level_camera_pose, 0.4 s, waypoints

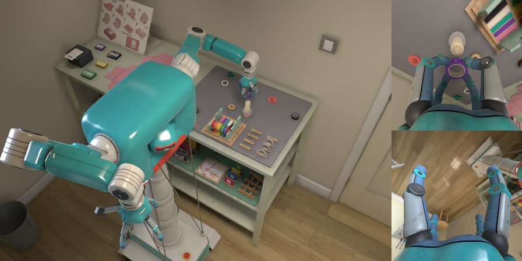R -187 934 471, 0 100 0, 55 0 83, 126, tips 0 -73 123, 72 0 123, 0 72 123, -72 0 123. L 224 1299 1381, 1 100 0, -57 1 -82, 35, tips 0 24 123, 24 0 123, 0 -25 122, -24 0 123. Base. Camera 1443, -2 75 66, 100 3 0
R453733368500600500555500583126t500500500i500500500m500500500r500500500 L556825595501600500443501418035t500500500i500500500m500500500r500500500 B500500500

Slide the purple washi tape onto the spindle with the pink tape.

L557828589500600501443500418021t500492497i487500495m500512495r513500495
